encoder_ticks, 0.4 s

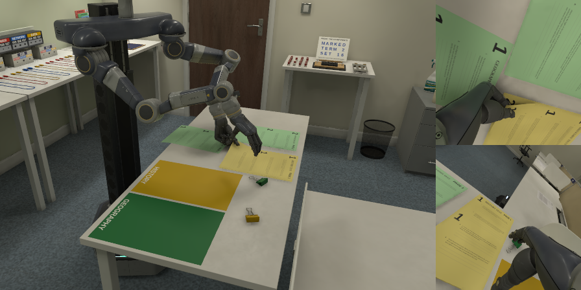R joints -21 60 -15 47 8 -78 11, 626 79 867, -13 -5 -99, 92 37 -14, 96, tips 15 -12 123, 21 106 124, 4 106 125, -12 107 122, -28 104 102. L joints 57 72 -120 108 32 -54 -112, 495 205 786, 91 -11 -39, 39 -5 92, 0, tips 15 -42 126, 16 -53 126, 6 -45 63, -10 -43 56, -22 -42 50. Torso joints 533. Base. Camera 1348 -913 1490, -58 68 -45, 75 66 3
1808,2732,1877,2587,2143,1166,2170,96,15,-12,123,21,106,124,4,106,125,-12,107,122,-28,104,102,2700,2866,686,3273,2414,1432,773,0,15,-42,126,16,-53,126,6,-45,63,-10,-43,56,-22,-42,50,533,0,0,2048

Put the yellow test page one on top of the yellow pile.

1808,2732,1877,2587,2143,1166,2170,96,15,-12,123,21,106,125,4,106,125,-12,107,122,-28,104,102,2699,2868,688,3274,2417,1431,772,3,15,-32,125,15,-64,126,6,-44,71,-10,-40,64,-21,-40,55,533,0,0,2048
